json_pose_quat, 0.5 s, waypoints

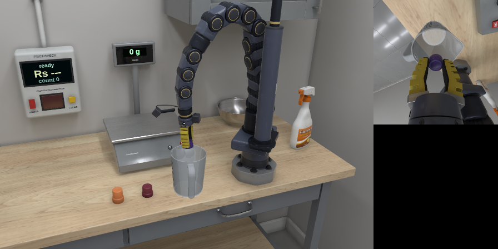R 180 204 195, -6 -7 -100, 17 -98 6, 25. Camera -245 1134 721, 38 -82 -42, -91 -42 1
{"arm": {"position": [0.180, 0.204, 0.195], "rotation": [0.033, 0.996, 0.082, -0.033], "gripper": 0.025}}

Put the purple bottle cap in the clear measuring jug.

{"arm": {"position": [0.170, 0.195, 0.114], "rotation": [0.010, 0.997, 0.079, -0.005], "gripper": 0.016}}
